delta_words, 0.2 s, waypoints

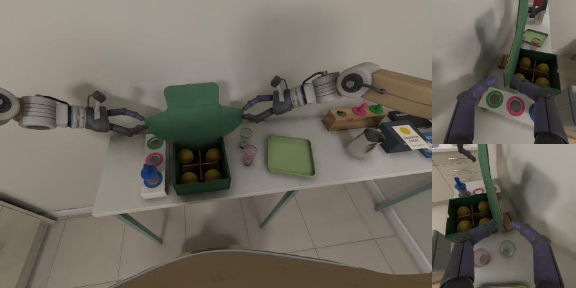R 101 445 453, -82 54 18, 21 0 98, 23, tips 0 -20 146, 0 19 147. L -237 444 404, 75 54 38, 45 -1 -89, 24, tips 0 21 146, 0 -20 147. Base. Head -8 54. Camera 1520, 0 81 58, 100 0 0

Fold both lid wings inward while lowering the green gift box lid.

R left 21 down 10 near 4 tipaway 0 close 15t500508500i500492500 L right 21 down 11 away 3 tipaway 1 close 13t500493500i500508500 B500500500
